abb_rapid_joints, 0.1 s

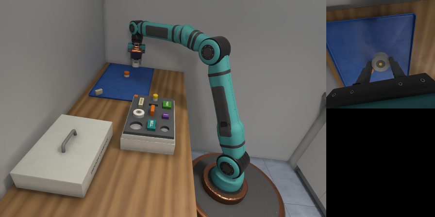R joints 28 23 74 0 82 -139, 791 -391 914, 0 0 -100, -94 -35 0, 48. Base. Camera 322 850 1442, 16 -82 -55, -96 -26 12
MoveAbsJ [28.2,23.1,74.4,0.1,82.2,-138.9], vmax, fine, tool0;
g_MoveTo 47.5;
Set_base [0.0,0.0,0.0];

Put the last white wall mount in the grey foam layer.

MoveAbsJ [26.7,20.5,71.9,0.1,87.3,-138.4], vmax, fine, tool0;
g_MoveTo 41.7;
